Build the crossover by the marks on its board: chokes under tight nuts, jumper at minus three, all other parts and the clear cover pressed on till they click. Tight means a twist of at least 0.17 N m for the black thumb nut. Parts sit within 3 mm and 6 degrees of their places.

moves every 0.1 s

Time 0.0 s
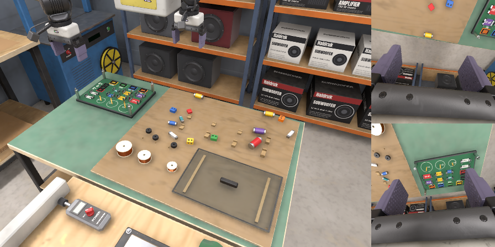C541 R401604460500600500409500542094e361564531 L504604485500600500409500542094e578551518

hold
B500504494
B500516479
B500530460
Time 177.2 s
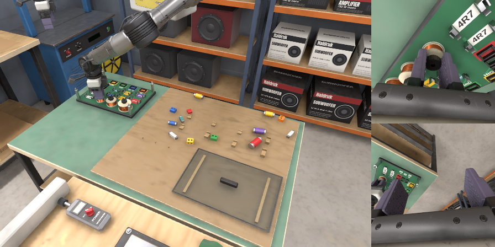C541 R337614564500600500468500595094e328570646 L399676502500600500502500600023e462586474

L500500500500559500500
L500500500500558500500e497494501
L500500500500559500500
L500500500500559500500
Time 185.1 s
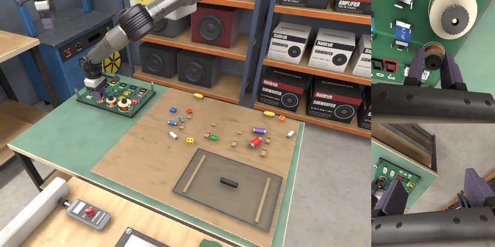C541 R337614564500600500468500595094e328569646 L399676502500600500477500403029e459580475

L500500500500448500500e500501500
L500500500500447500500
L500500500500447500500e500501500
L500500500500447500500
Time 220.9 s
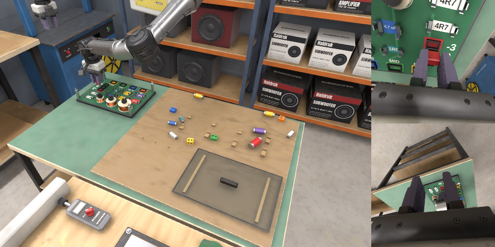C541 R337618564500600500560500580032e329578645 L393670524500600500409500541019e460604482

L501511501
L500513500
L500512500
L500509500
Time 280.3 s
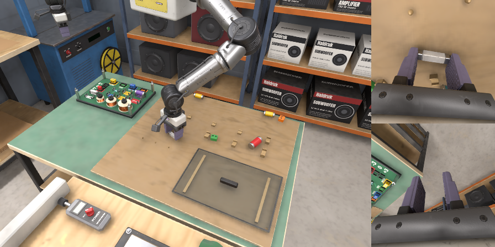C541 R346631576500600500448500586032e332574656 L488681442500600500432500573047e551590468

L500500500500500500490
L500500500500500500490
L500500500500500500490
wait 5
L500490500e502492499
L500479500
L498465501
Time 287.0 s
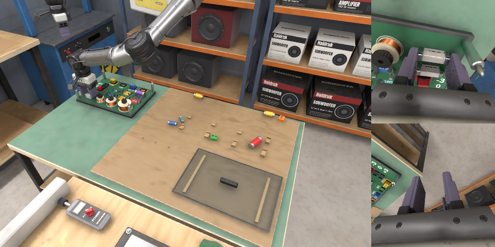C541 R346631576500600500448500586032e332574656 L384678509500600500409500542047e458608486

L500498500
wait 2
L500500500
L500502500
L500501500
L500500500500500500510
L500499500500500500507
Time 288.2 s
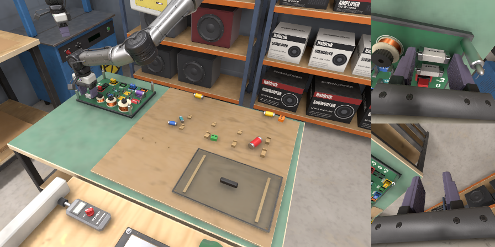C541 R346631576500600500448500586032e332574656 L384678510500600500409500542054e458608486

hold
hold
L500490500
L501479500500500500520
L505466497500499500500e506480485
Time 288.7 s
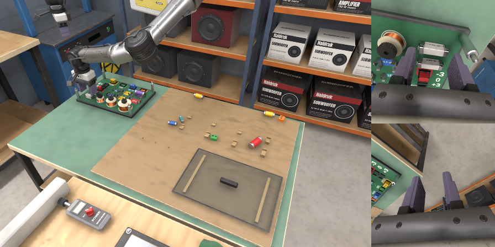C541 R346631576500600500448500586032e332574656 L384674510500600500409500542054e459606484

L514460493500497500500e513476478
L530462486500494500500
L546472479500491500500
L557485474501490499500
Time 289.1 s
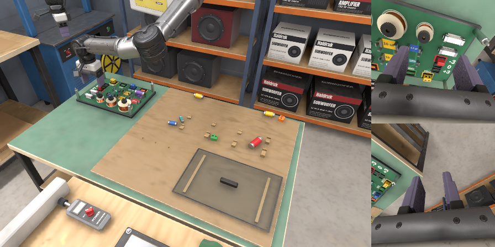C541 R346631576500600499448500586032e332574656 L398658503499600500406500533074e469598473

L560495472501490499500
L561501472500489499500e561497476
L562501473500489500500e563492479
L562501473500489500500
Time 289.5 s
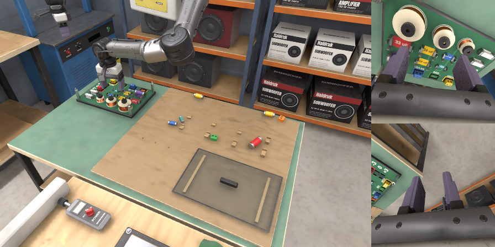C541 R346631576500600499448500586032e332574656 L423658493499600500402499519074e494596463

L561501472500489499500
L561501472500489499500
L561500472500489500500
L561500473501490500500e566487503
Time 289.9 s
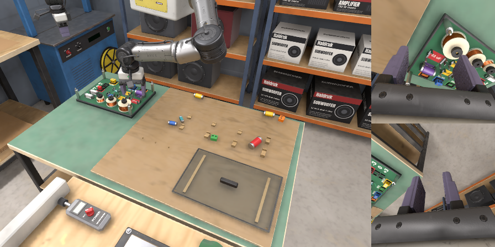C541 R346631576500600499448501586032e332574656 L448658481499600500400499503074e522593461

L561501473501490499500e564484507
L560500472500489499500e563485512
L561500472500489500500e561485517
L561500473500489500500e558483520
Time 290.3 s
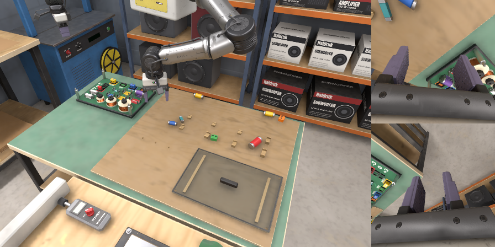C541 R346631576500600500448500586032e332574656 L473658470500600500401500488074e548587466

L561500473500490500500e553482523
L560500473500490499500
L560500472500489499500
L560501472500489500500
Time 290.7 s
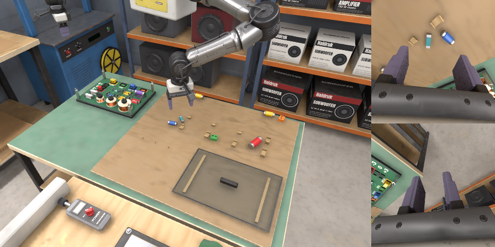C541 R346631576500600499448500586032e332574656 L498658459500600501404500473074e569580476

L561500472499489500500
L561500473500490500500
L561500473500490500500
L560500472500489500500
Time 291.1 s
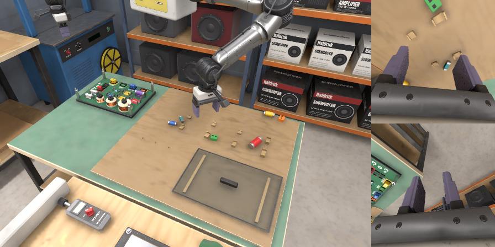C541 R346631576500600500448500586032e332574656 L520658450499600501408500461074e582573487

L560500472500489499500
L560500473500489499500
L560500473499489500500
L560503473499489500500
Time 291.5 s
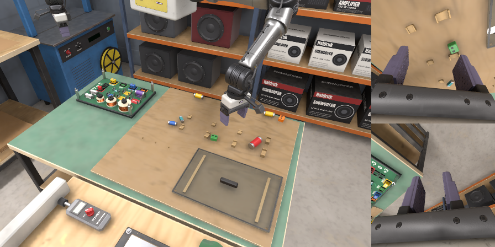C541 R346631576500600500448500586032e332574656 L548658438499600500416500445074e588569494

L558508474500490500500
L548520479500491499500
L534530485500492499500
L518532491500494499500
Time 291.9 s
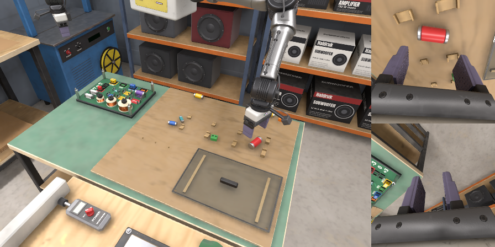C541 R346631576500600500448500586032e332574656 L566667430500600501424500435074e586571492

L508527496499495500500
L502516499
hold
hold
hold
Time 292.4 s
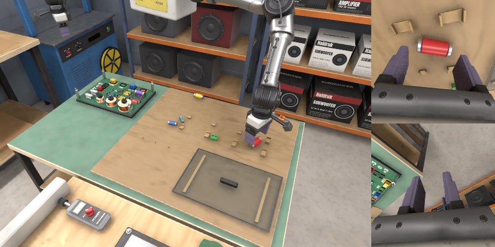C541 R346631576500600500448500586032e332574656 L567673429500600500426500433074e584574490

hold
L499504500
L498507499
L498510499
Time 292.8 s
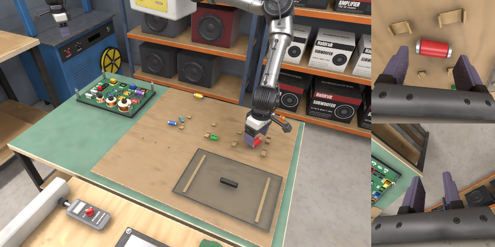C541 R346631576500600500448500586032e332574656 L567674429500600500426500433074e583575489

L499511500
L500510500
L500507500
L500504500
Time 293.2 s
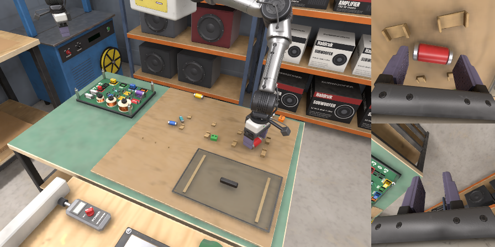C541 R346631576500600500448500586032e332574656 L567678429500600500426500433074e582577488

hold
hold
L500500500500500500460
L500500500500500500460
L500500500500500500460
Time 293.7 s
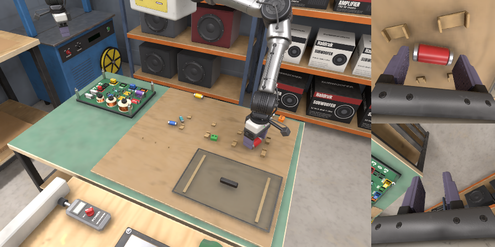C541 R346631576500600500448500586032e332574656 L567678429500600500426500433068e582577487

L500500500501500500460
L500500500500500500460
L500500500500500500490
L500500500500500500490
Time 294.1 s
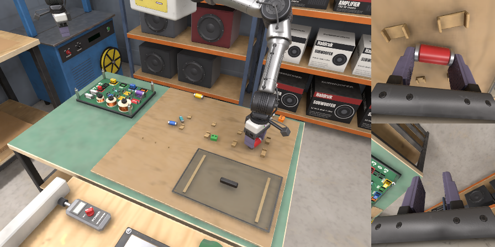C541 R346631576500600500448500586032e332574656 L567678429500600500426500433057e582577487

L500500500500500500490
hold
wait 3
L500490500
L498479501
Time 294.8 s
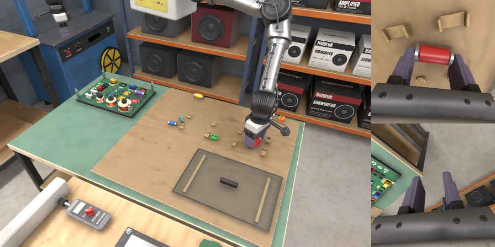C541 R346631576500600500448500586032e332574656 L566677429500600500426500433057e582576488

L487472507500502500500
L473473516500506500500
L458480525500511500500
L449488530501514500500
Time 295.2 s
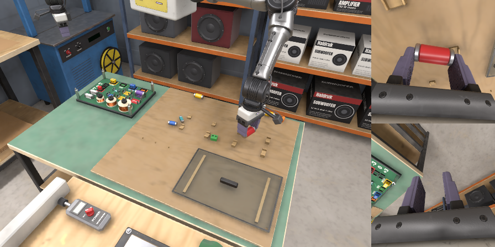C541 R346631576500600500448500586032e332574656 L557667435500600500421500439057e587571493

L443494533501515500500
L442497534501515500500
L443499534500515500500
L443500533500516500500
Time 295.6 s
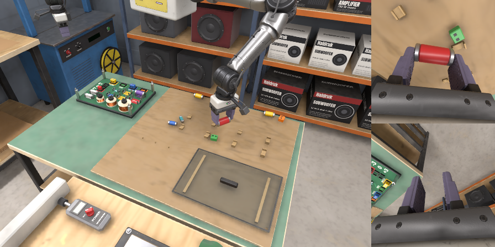C541 R346631576500600500448500586032e332574656 L533665448501600500410501457057e585572491

L443501533500516501500
L443500533501515501500
L443500534501515500500
L443500534500515500500e470519476
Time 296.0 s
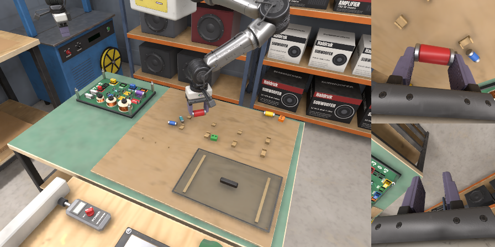C541 R346631576500600500448500586032e332574656 L510665462500600500402500478057e578579484

L443501534500516500500
L443500533500516500500
L443500534501515500500
L443500534501515500500
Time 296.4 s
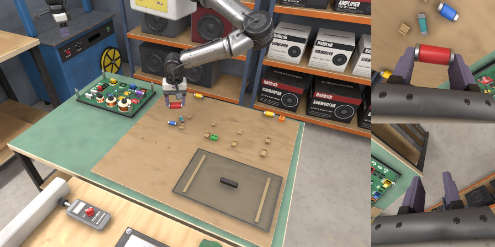C541 R346631576500600500448500586032e332574656 L486665475501600500400501500057e562588473

L443500534500515501500e446523479
L443500533500515501500
L443500533500516500500
L443500533500516500500
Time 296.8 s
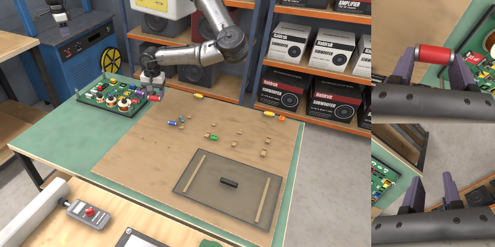C541 R346631576500600500448500586032e332574656 L466665487500600500402500519057e538598465

L448500531500514500500
L455499527500512500500e446512498
L466500521501509500500e458507500
L475500514500507501500e470504501
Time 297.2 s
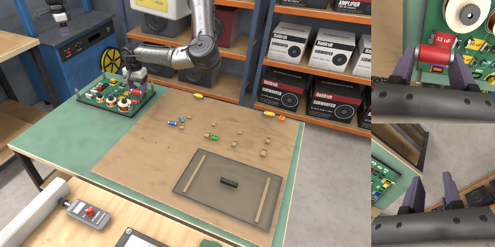C541 R346631576500600500448500586032e332574656 L445665499501600500407501538057e516604464

L487500507
hold
hold
hold
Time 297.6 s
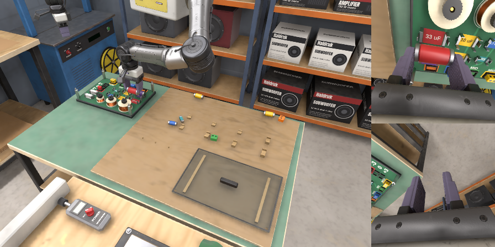C541 R346631576500600500448500586032e332574656 L441665501500600500409500542057e512604464

L500500501
hold
hold
hold
L501503499502500502500
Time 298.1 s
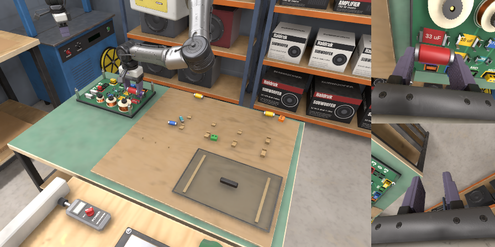C541 R346631576500600500448500586032e332574656 L441665502500600500409500542057e512604464

L501506499503500505500
L502510499503500505500
L501511499502500504500
L499511500
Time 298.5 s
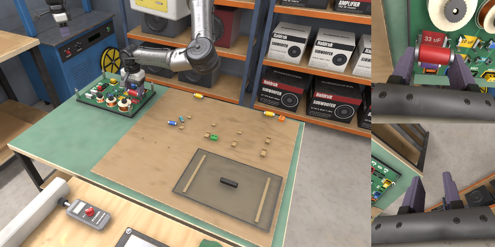C541 R346631576500600500448500586032e332574656 L441669501494600504409493542057e516606465

L499508500
L500506501
L500505500
L501504500
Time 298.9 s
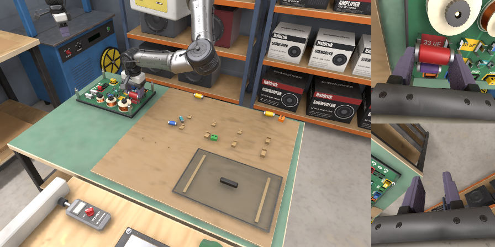C541 R346631576500600500448500586032e332574656 L441671501493600504409492542057e516608466

L501502499499500499500
L500501500498500496500
L499502500497500493500
L499502500497500494500
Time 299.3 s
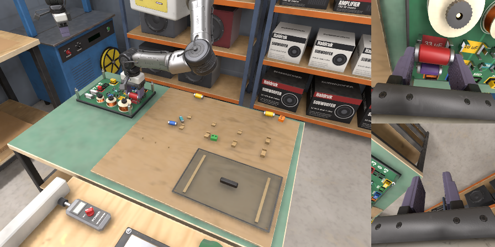C541 R346631576500600500448500586032e332574656 L441672501497600502409496542057e513608466

L499502500
L500501500
hold
hold
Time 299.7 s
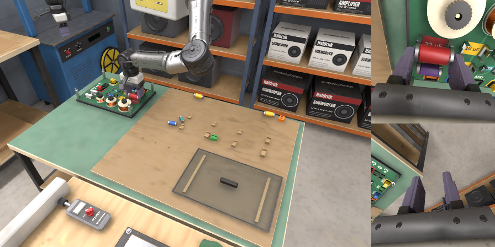C541 R346631576500600500448500586032e332574656 L441673501501600500409501542057e512608466

L500505500
L500510500
L500513500
L500514500
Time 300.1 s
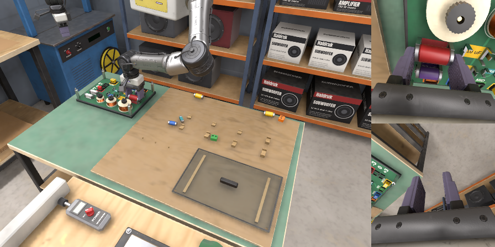C541 R346631576500600500448500586032e332574656 L441675501501600500409501542057e512610467

L501510500
hold
L501507500
L500504500
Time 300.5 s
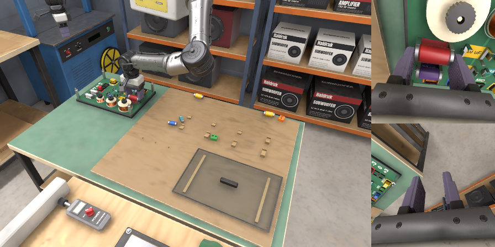C541 R346632576500600500448500586032e332574656 L441675501500600500409500542057e512610467

L500502500
L500500500
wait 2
L500501500
L500503500
L500502500
L500501500500500500510
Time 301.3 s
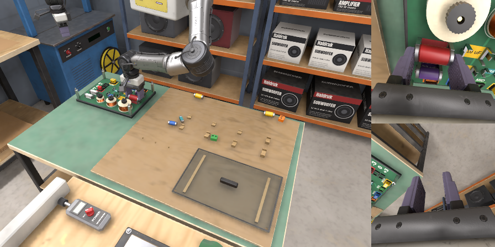C541 R346631576500600500448500586032e332574656 L441675501500600500409500542057e512610467

L500501500500500500507
hold
L500500500
hold
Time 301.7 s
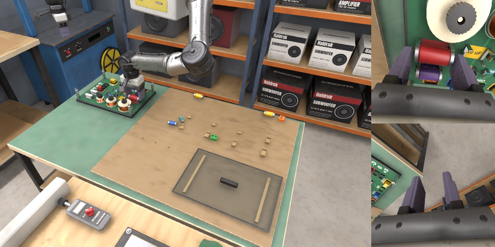C541 R346631576500600500448500586032e332574656 L441676501500600500409500542064e512610467

hold
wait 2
L501491500e499492496
L504482498500500500494
L518481491
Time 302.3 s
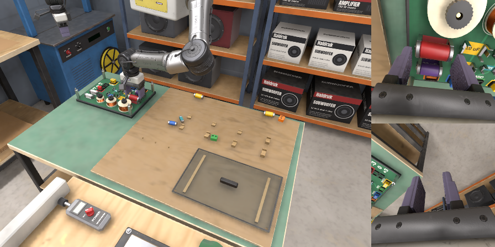C541 R346631576500600500448500586032e332574656 L441672501500600500409500542064e512607465

L535488484
L550494479
L557496476500499499500
L560498476
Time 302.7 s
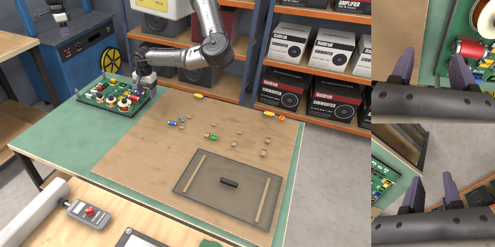C541 R346631576500600499448501586032e332574656 L459668493500600500409500542058e533601465

L561500478500499500500e564475512
L562500480500499500500e563472516
L562500480500499500500e560472521
L562500481e558473526
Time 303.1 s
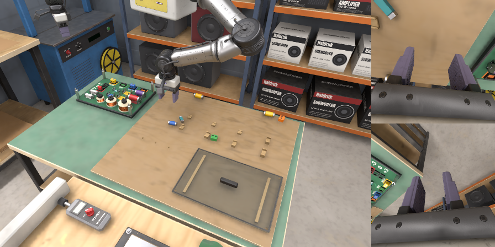C541 R346631576500600499448501586032e332574656 L481668486500600500409500540058e559590472

L563500483500499500500e553470529
L563500485
L564500486500499499500
L564501488500499499500
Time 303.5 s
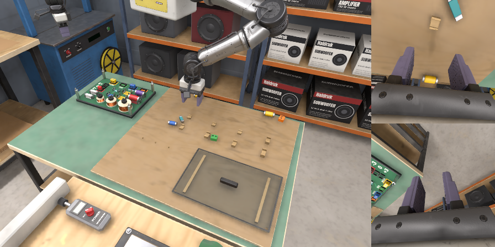C541 R346631576500600499448501586032e332574656 L510668479500600500408500539058e579578485

L564500489
L564500491500499500500
L564500492
L565500494500499500500
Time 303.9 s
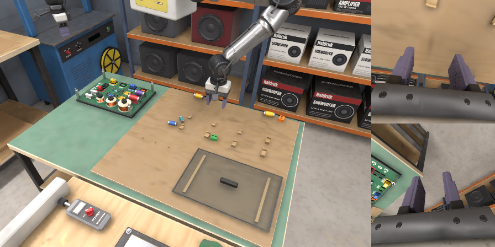C541 R346631576500600499448500586032e332574656 L537668475500600501408500538058e591566499

L565500495500499500500e517476530
L565500497e514479528
L564500498500499500500e511482525
L565501499
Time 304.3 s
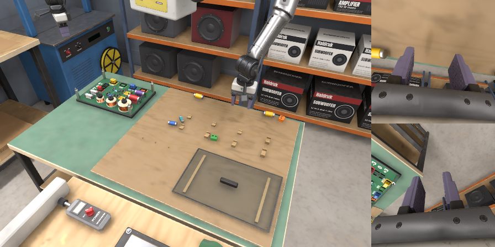C541 R346631576500600500448500586032e332574656 L563668474500600501407500537058e597557511

L564503500500499499500
L558506502
L550509503
L536512502499499500500
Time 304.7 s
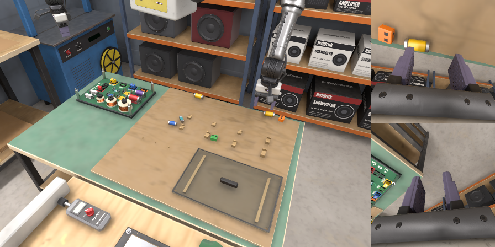C541 R346631576500600500448500586032e332574656 L585670475500600501407500536058e599554515

L523513501
L510509501
hold
hold
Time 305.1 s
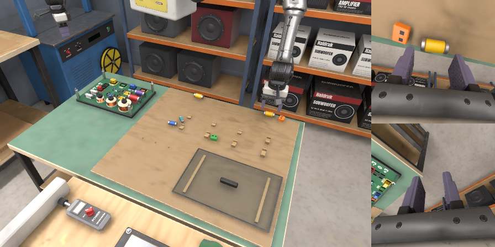C541 R346631576500600500448500586032e332574656 L594674476500600500406500535058e598556514

hold
hold
L499503498500499500500
L498507497
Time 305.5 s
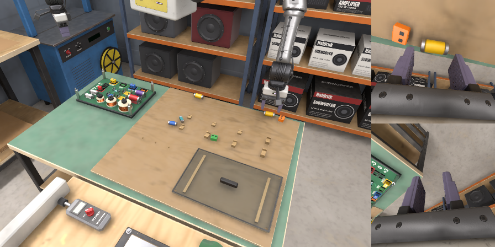C541 R346631576500600500448500586032e332574656 L593675475500600500406500535058e598556514

L498509497500499500500
L499510499
L500509500501499500500
L500507500
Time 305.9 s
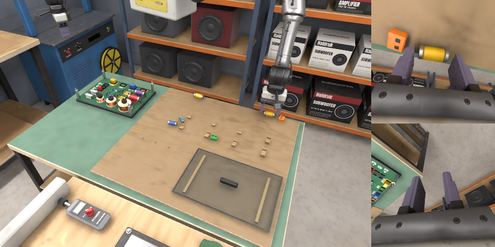C541 R346631576500600500448500586032e332574656 L593679475500600501406500533058e597559511

hold
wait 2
L500500500500500500460
L500500500500500500460
L500500500500500500460
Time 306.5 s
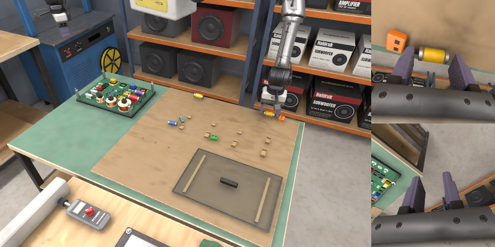C541 R346631576500600500448500586032e332574656 L593679475500600501406500533058e597559510

hold
L500500500500500500460
L500500500500500500460
L500500500500500500490
L500500500500500500490
L500500500500500500490
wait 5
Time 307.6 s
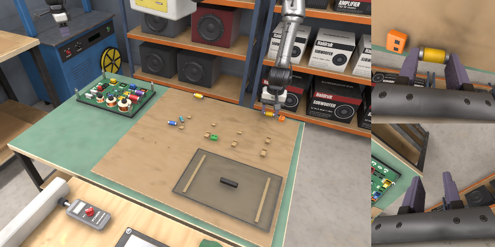C541 R346631576500600500448500586032e332574656 L593679475500600501406500533045e597559510

L500491500e504496509
L498480500
L490470498
L477468496
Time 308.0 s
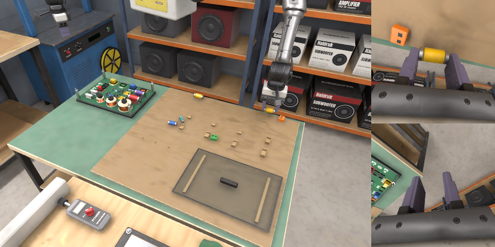C541 R346631576500600500448500586032e332574656 L591672475500600501406500533045e599555515

L459472493500501500500
L446481492
L437490492e496507488
L436495494500501501500e495515484
